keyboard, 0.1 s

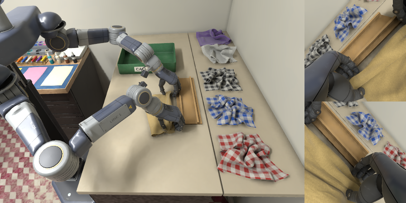R 32 626 499, -1 100 -1, 98 1 22, 34, tips 15 22 124, 21 72 125, 4 71 125, -12 72 121, -27 74 109. L 41 626 697, -1 100 0, -97 -1 25, 34, tips 15 -22 124, 21 -72 126, 4 -71 125, -12 -72 122, -27 -74 109. Base. Camera 641, -5 70 72, 100 7 0

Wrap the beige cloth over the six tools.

R> a1 x9 L> a1 x11
